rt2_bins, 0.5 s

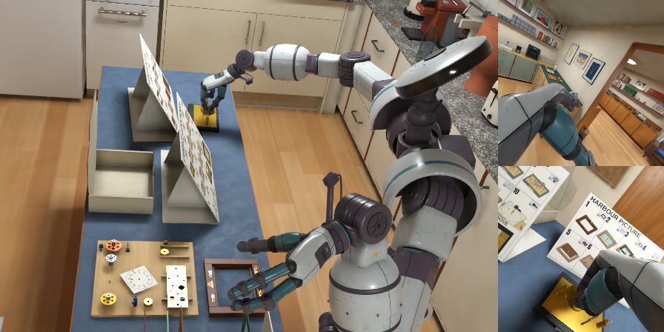R 652 -782 90, 10 -1 -99, 96 25 10, 0, tips 22 45 153, 25 71 155, 9 55 79. L 469 636 610, 90 3 -44, -2 -99 -11, 119, tips 21 14 152, 30 -130 154, 6 -130 154. Base. Camera 520 1418 1396, -3 -81 -58, -99 -7 15

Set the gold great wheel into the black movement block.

0 128 128 118 128 128 128 254 128 128 128 128 128 128 128 128 128 128 128 128 128 128 128 0 128 128 128 128 128 128 128 128 128 128 128 128
